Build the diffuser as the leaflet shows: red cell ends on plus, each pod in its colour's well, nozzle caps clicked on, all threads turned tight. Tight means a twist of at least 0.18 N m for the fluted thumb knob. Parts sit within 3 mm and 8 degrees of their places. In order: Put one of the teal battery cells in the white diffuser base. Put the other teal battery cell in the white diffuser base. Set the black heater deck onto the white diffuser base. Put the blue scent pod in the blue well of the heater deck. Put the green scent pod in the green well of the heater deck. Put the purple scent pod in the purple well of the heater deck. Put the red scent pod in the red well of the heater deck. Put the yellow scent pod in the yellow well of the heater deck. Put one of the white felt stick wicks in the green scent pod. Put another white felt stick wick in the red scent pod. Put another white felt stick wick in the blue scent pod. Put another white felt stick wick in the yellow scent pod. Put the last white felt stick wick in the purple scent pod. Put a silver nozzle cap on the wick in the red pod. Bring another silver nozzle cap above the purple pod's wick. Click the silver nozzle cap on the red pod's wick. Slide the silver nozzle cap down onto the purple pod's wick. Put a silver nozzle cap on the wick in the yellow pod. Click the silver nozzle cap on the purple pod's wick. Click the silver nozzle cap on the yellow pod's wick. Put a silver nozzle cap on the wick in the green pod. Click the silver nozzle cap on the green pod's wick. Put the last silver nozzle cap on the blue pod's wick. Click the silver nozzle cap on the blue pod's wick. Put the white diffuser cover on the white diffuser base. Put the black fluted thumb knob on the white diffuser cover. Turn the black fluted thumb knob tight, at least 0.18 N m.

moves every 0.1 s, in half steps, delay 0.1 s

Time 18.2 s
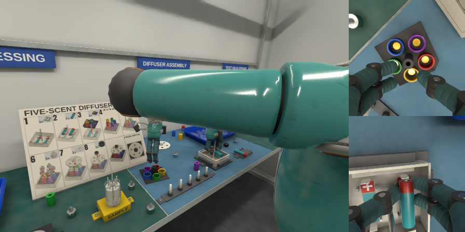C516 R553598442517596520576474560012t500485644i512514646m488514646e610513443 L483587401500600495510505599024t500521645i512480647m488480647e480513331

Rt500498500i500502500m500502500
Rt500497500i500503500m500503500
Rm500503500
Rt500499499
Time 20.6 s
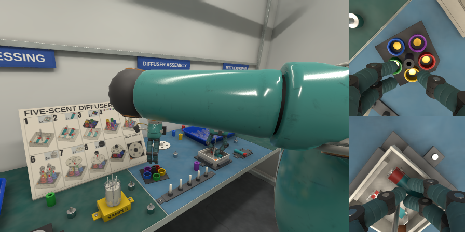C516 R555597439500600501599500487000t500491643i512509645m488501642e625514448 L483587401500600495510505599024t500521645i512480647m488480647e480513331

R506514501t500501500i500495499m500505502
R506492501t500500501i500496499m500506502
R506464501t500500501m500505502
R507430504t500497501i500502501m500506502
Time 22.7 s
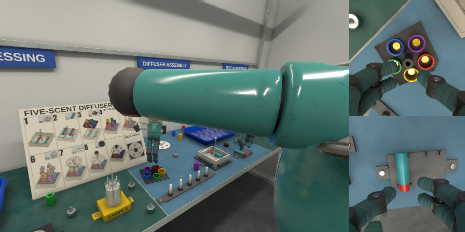C516 R592592447506600505580492560026t500478645i512521647m488521647e658505450 L483587401500600496510505599024t500521645i512480647m488480647e480513331

R502532497
R500538500500498500500t500503500i500497500m500497500
R500538500t500504499i500496499m500496499
R500532500t500503500i500497500m500497500
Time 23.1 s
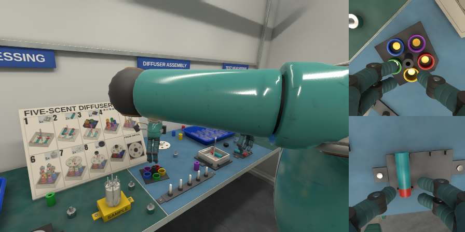C516 R593599447506600505579492560024t500479645i512520647m488520647e656509450 L483587401500600495510505599024t500521645i512480647m488480647e480513331

R500518500t500505499i500495499m500495499
Rt500499500i500500501m500501500
Rt500499501i500501500m500501500
Ri500497500m500501500
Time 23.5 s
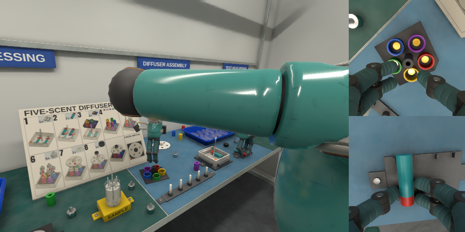C516 R593602447506600505579492560019t500482645i512518647m488518646e656511450 L483587401500600496510505599024t500521645i512480647m488480647e480513331

Rt500498501i500495500
hold
Rt500499500i500499500
Rt500508497i500495497m500494498
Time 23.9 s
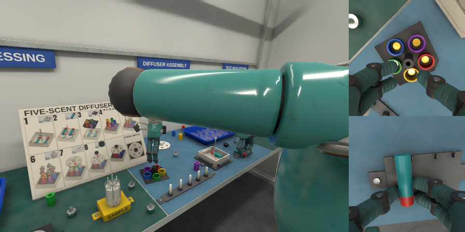C516 R593602447506600505579492560018t500482645i512515647m488518646e656511450 L483587401500600495510505599024t500521645i512480647m488480647e480513331

Rt500516494i500489495m500488496
Rt500520491i500485493m500484494
Ri500485494m500487495
Rt500518492i500483493
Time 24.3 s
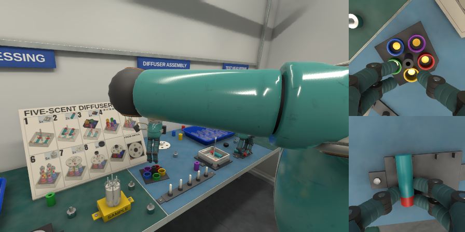C516 R593602447506600505579492560011t500485644i512514646m488514645e656511450 L483587401500600495510505599024t500521645i512480647m488480647e480513331

Rm500489496
hold
hold
R500492500
R500480500
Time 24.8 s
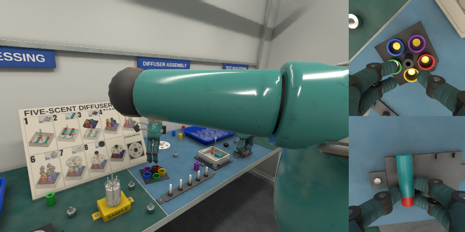C516 R593601447506600505579492560012t500485644i512514646m488515645e656510450 L483587401500600495510505599024t500521645i512480647m488480647e480513331

R489458498500502500500
R479438496501510498500
R464428494504546498500e470466503
R454426490505584496500e453468504
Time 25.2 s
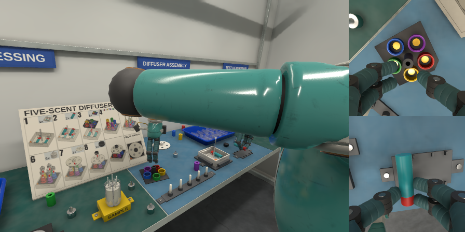C516 R588589446508600505588491547012t500485644i512514646m488515645e653505450 L483587401500600495510505599024t500521645i512480647m488480647e480513331

R450430490503602495500e447474502
R449436492501604494500e448478501
R449444492501604494500e450480497
R451450491501606494500
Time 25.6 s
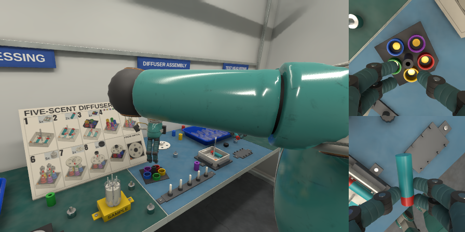C516 R578576444513599499597487481012t500485644i512514646m488515645e644500451 L483587401500600495510505599024t500521645i512480647m488480647e480513331

R451456491500604496500
R451462491499604494500
R451466491499604494500
R451472491498604496500
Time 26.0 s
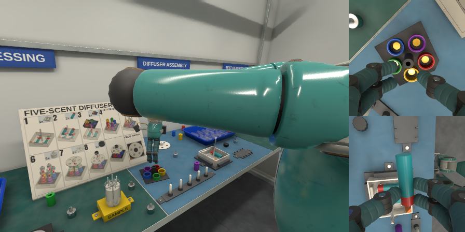C516 R566566441511598487545483412012t500485644i512514646m488515645e633497449 L483587401500600495510505599024t500521645i512480647m488480647e480513331

R454480490495604497500e483486497
R454488490494604499500
R454498490496604500500
R454510490496604500500
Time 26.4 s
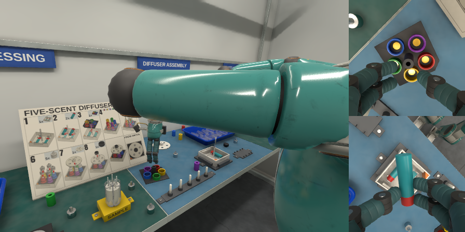C516 R555563439498598478469479407012t500485644i512514646m488515645e630495449 L483587401500600495510505599024t500521645i512480647m488480647e480513331

R454536488496600500500
R455562489496588502500
R465584492498554503500
R475598494496518502500
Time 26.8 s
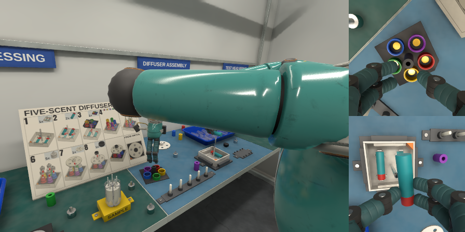C516 R546575437484597481422476443012t500485644i512514646m488515645e627500449 L483587401500600495510505599024t500521645i512480647m488480647e480513331

R485598498
R494582499
R498546499502500501500
R500514500
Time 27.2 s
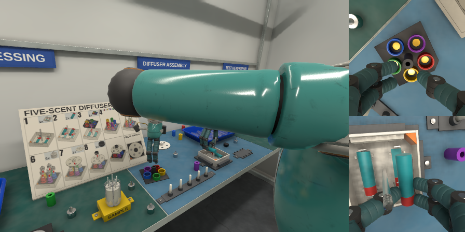C516 R543592436483597480421475444012t500485644i512514646m488515645e623510448 L483587401500600495510505599024t500521645i512480647m488480647e480513331

hold
hold
R509506494502502501500
R513512487502502504500
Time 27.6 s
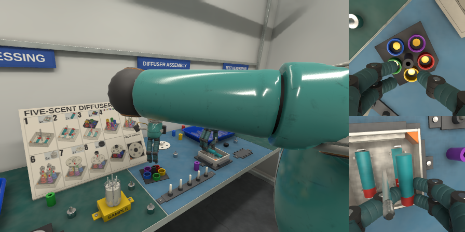C516 R544593436483597481421475444012t500485644i512514646m488515645e624510448 L483587401500600495510505599024t500521645i512480647m488480647e480513331

R509516489
R504518498
R499514502
R495506504
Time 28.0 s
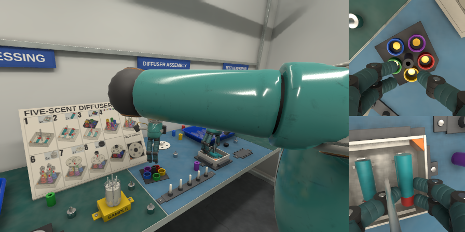C516 R545596435481596481421474444012t500485644i512514646m488515645e625511449 L483587401500600495510505599024t500521645i512480647m488480647e480513331

R497504501502500501500
R501504498505500503500
R504506498512500507500
R504506498514500511500e509482501
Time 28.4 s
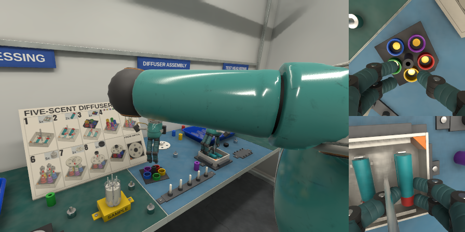C516 R545597435480597484422474444012t500485644i512514646m488515645e625511449 L483587401500600495510505599024t500521645i512480647m488480647e480513331

R502502497
hold
hold
hold
